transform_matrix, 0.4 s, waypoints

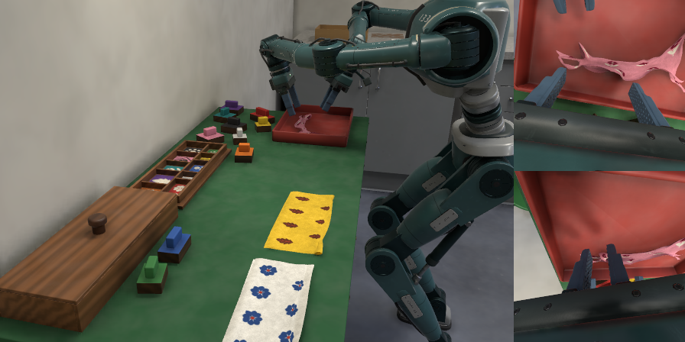R 389 -86 53, 41 16 -90, -35 94 1, 22. L 484 -35 55, -37 -1 -93, -1 100 0, 90. Base. Camera 218 1477 490, 23 -89 -40, -97 -25 0
right matrix: -0.843 -0.351 0.408 0.389 -0.313 0.936 0.159 -0.086 -0.438 0.006 -0.899 0.053; gripper: 0.022
left matrix: -0.930 -0.013 -0.367 0.484 -0.010 1.000 -0.009 -0.035 0.367 -0.004 -0.930 0.055; gripper: 0.090
base: 0.000 0.000 0.000

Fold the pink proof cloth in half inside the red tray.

right matrix: -0.824 -0.383 0.418 0.394 -0.340 0.924 0.177 -0.097 -0.454 0.004 -0.891 0.050
left matrix: -0.925 -0.012 -0.379 0.484 -0.008 1.000 -0.010 -0.041 0.379 -0.006 -0.925 0.055; gripper: 0.093
